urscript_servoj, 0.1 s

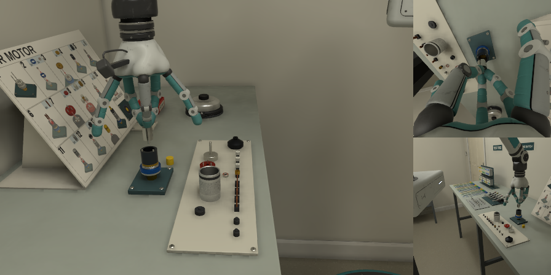R joints -38 54 83 0 43 89, 547 377 986, 0 0 -100, 63 -78 0, 1, tips 0 -7 146, 90 -29 145, 6 8 147, -5 7 147, -91 -30 144. Torso joints 861. Camera 161 889 1212, 42 -82 -39, -90 -44 -3
servoj([-0.6579, 0.9351, 1.4503, -0.0004, 0.7568, 1.5487])
rq_move(253)
set_thumb([0.000, -0.007, 0.146])
set_index([0.090, -0.029, 0.145])
set_middle([0.006, 0.008, 0.147])
set_ring([-0.005, 0.007, 0.147])
set_little([-0.091, -0.030, 0.144])
set_torso([0.861])

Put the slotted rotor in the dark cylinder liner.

servoj([-0.6582, 0.9397, 1.4504, -0.0016, 0.7489, 1.5493])
rq_move(255)
set_thumb([0.000, 0.003, 0.140])
set_middle([0.000, -0.001, 0.141])
set_ring([0.001, -0.002, 0.141])
set_little([-0.090, -0.029, 0.145])
